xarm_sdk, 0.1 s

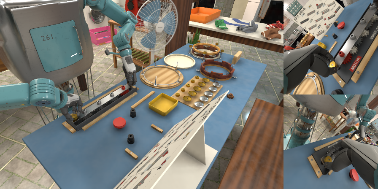R 341 -123 55, 0 -1 -100, -37 93 -1, 17, tips 15 30 124, 24 61 125, 6 62 125. L 344 218 54, -1 1 -100, -94 33 1, 16, tips 15 -31 124, 24 -63 125, 5 -62 124. Base. Camera 883 -347 560, -50 62 -60, 77 63 1
right.set_servo_cartesian([341.2, -122.6, 54.7, -179.7, -0.3, -158.3])
right.set_gripper_position(146)
right.move_thumb(14.6, 29.9, 124.0)
right.move_index(24.1, 61.4, 125.0)
right.move_middle(5.8, 61.5, 124.6)
left.set_servo_cartesian([344.0, 217.6, 54.3, 179.5, 0.4, -109.3])
left.set_gripper_position(146)
left.move_thumb(15.0, -31.1, 123.5)
left.move_index(23.8, -62.9, 125.0)
left.move_middle(5.4, -62.3, 124.2)
base.move(0.0, 0.0, 0.0)

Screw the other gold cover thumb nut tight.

right.set_servo_cartesian([341.3, -122.6, 54.7, -179.7, 0.2, -182.3])
right.set_gripper_position(11)
right.move_thumb(18.6, 56.9, 113.9)
right.move_index(22.1, 48.5, 120.9)
right.move_middle(5.7, 50.5, 119.5)
left.set_servo_cartesian([343.1, 217.3, 54.3, 179.8, 0.0, -133.3])
left.set_gripper_position(16)
left.move_thumb(18.0, -55.1, 114.5)
left.move_index(22.0, -51.2, 120.9)
left.move_middle(5.4, -51.3, 120.2)
base.move(-0.1, 0.0, 0.0)
